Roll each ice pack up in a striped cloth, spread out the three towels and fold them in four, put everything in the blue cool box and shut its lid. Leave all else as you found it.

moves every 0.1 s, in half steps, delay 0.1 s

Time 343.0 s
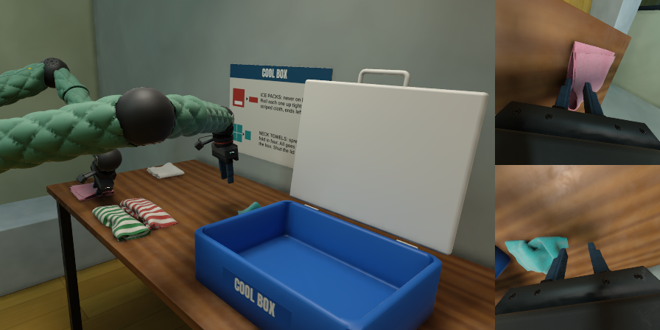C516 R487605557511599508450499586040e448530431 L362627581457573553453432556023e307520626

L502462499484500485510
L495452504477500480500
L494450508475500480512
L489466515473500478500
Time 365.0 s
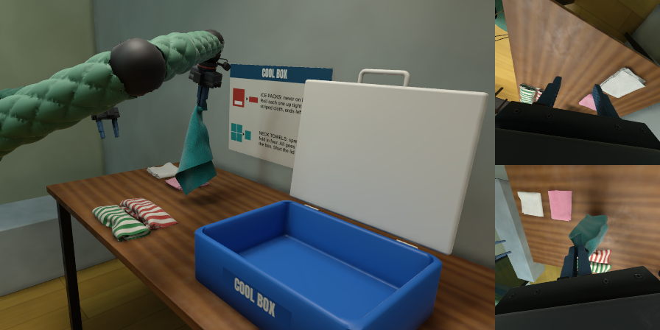C516 R460543582482596521579527445005e442508447 L354589645524594475559507580059e216556662

R442474531501514507500 L490498501501516492500
R444478530501516507500 L490498501499516490500
R441480533499516508500 L492496499499514490500
R444484533499516508500 L492496499501514492500
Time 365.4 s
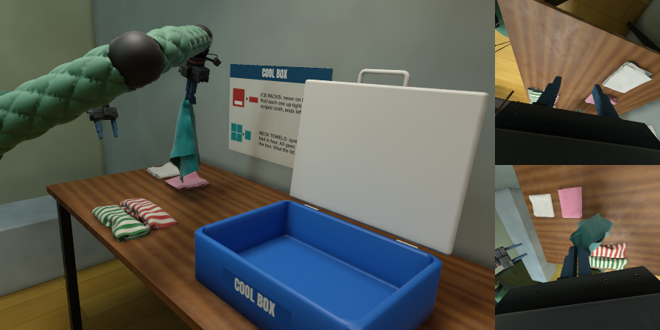C516 R448539589480595523571531436005e440504451 L353589646527592471568503573059e213558661

R447486533501514507500 L492496499499514493500
R457490527501512504500e492488536 L494498500500512494500
R468494518501508504500 L494496500502508496500
R482494507 L496496498500504497500
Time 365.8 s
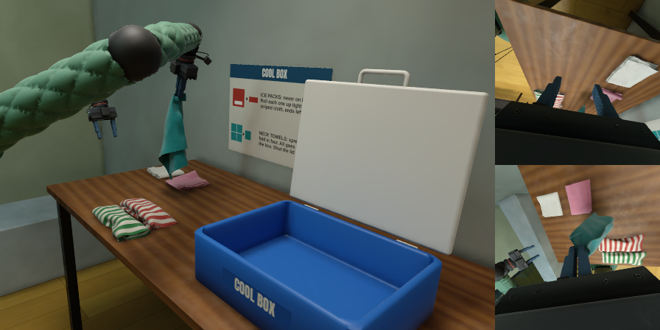C516 R438537595478594525563533430004e438501455 L352589646528591469574500567059e211561661

R494496500
R500496497500502500500
R500498497
R499498498500500500500
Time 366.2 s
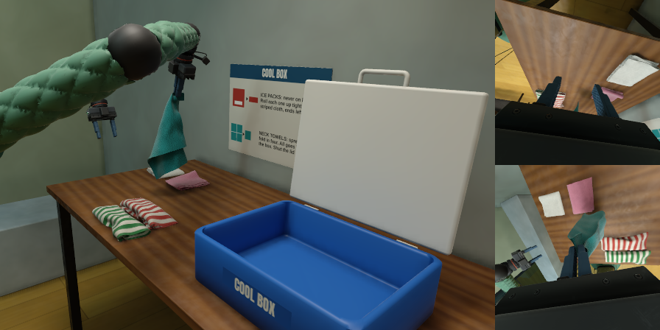C516 R437537596477594526561534429004e438500456 L351589646529590469575499566059e211561661

hold
R497496497
L500496497
R499496496
